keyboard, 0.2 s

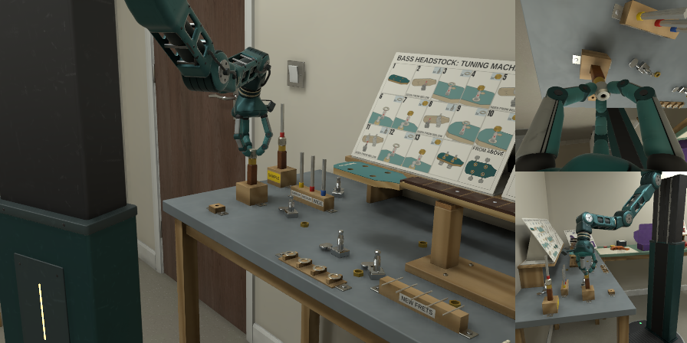R -16 379 1606, 6 98 -20, 30 -21 -93, 18, tips 0 -16 151, 17 10 152, -14 8 151. Base. Camera 1362, 0 26 96, 100 0 0

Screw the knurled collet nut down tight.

> d1 e18 x15
